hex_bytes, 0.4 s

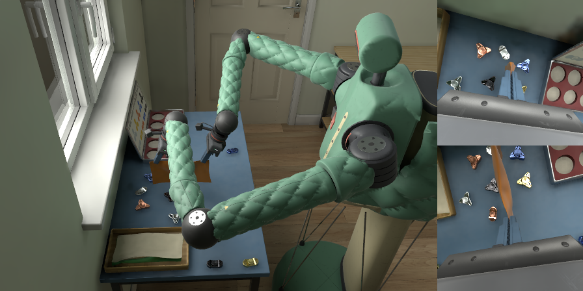R -35 1053 1222, -42 91 -2, -5 0 100, 2. L -229 1052 1211, -42 91 -2, -6 -1 100, 2. Base. Camera 1217, 1 63 78, 100 -2 0

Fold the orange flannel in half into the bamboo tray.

9474B58A3800800800FFF9504B189F800800800FAC800800800
